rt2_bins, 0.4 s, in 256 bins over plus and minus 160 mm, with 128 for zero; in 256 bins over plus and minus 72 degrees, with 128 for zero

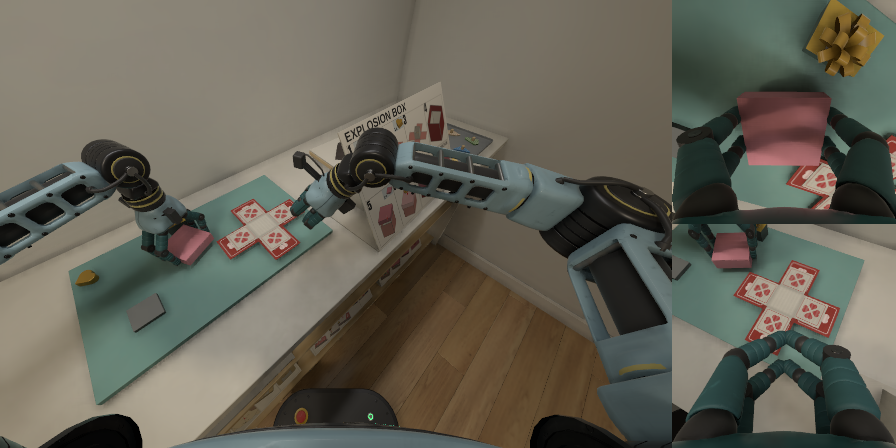R 477 77 921, 21 61 -76, 94 -33 0, 0, tips 19 -2 130, 19 7 131, -19 5 130, -19 -5 130. L 453 366 843, 0 0 -100, 94 -33 0, 78, tips 19 47 131, 19 -47 131, -19 -47 131, -19 47 131. Base. Camera 132 1 1280, 66 0 -75, 0 -100 0

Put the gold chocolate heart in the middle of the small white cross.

0 128 128 128 128 128 128 255 128 128 128 128 128 128 128 128 128 128 128 128 106 151 120 128 128 128 111 128 129 128 128 126 128 128 126 128 128 130 128 128 128 128
